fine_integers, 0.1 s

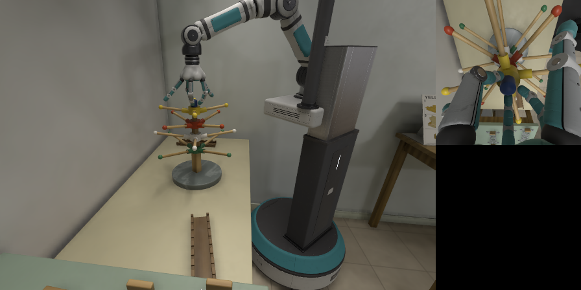R 242 573 379, 0 0 -100, -100 7 0, 37, tips 0 -27 146, 108 -35 134, 16 22 147, -16 21 146, -113 -36 129. Base. Camera -560 1008 576, 75 -52 -41, -57 -82 0
24169,57266,37930,21372,-22995,-48,3700,0,-2680,14630,10810,-3474,13357,1562,2151,14662,-1555,2099,14631,-11285,-3631,12927,0,0,0

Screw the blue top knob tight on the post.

24175,57254,37943,26187,-17291,-23,3708,0,-2683,14668,11209,-3598,12957,1499,2078,14662,-1485,2089,14625,-11231,-3629,12934,0,8,0
